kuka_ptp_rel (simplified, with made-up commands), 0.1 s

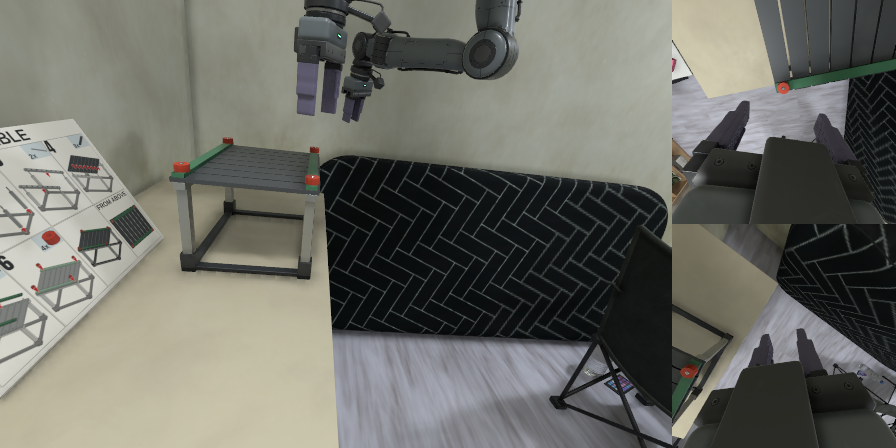R joints -17 4 3 114 9 -86 -10, 375 -313 303, 20 -10 -98, -1 -100 10, 36. L joints 70 8 -131 138 -74 -46 -116, 106 121 351, 0 -1 -100, 38 -92 1, 94. Torso joints 761. Base. Camera -288 524 381, 57 -71 -40, -74 -66 12

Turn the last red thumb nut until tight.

L: PTP_REL {A1 0.18, A2 -0.07, A3 0.05, A4 0.15, A5 -0.03, A6 0.14, A7 0.18}
